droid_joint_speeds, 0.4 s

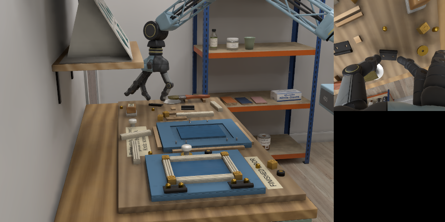R joints 28 51 -2 72 10 59 -18, 786 -370 60, 3 12 -99, 95 -30 -1, 43, tips 0 -35 176, 30 120 161, 0 32 178, -30 121 161. Torso joints 529. Base. Camera 743 1292 507, 0 -95 -30, -100 1 -1

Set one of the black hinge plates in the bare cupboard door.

[0.01, 0.04, 0.00, 0.01, 0.00, -0.04, -0.01, 0.71, 0.000, 0.000, 0.000, 0.000, -0.007, 0.006, 0.000, 0.000, 0.000, 0.000, -0.005, 0.002, 0.000, 0.000, 0.000, 0.000]
